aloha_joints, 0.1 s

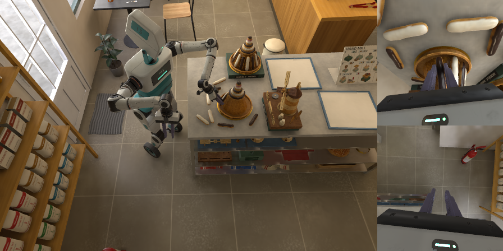R joints 140 43 -122 81 -72 101 88, 504 -364 314, 13 -22 -97, -87 -50 0, 32. L joints 106 28 -116 105 -112 83 -57, 543 193 73, 45 34 -83, -67 74 -6, 24. Torso joints 375. Base. Camera 1065 -845 1565, -34 41 -85, 81 59 -4
[1.853, 0.481, -2.017, 1.835, -1.961, 1.456, -0.991, 0.19, 2.447, 0.755, -2.130, 1.410, -1.258, 1.763, 1.531, 0.25, 0.375, 0.000, 0.000, 0.000]

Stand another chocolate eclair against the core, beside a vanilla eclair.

[1.831, 0.483, -2.031, 1.822, -1.987, 1.435, -0.991, 0.16, 2.448, 0.755, -2.131, 1.410, -1.258, 1.763, 1.531, 0.25, 0.375, 0.000, 0.000, 0.000]
